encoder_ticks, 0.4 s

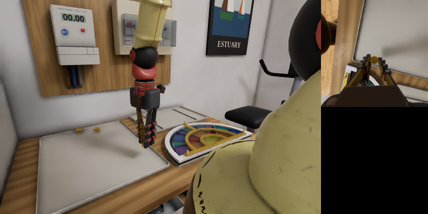R joints 19 6 44 105 1 24 -109, 450 -139 81, 1 0 -100, 100 -1 1, 23. Torso joints 292. Base. Camera 92 251 361, 57 -76 -30, -80 -60 0
2261,2120,2547,3241,2062,2323,807,23,292,0,0,2048

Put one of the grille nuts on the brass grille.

2405,2050,2568,3335,2043,2284,336,15,292,0,0,2048
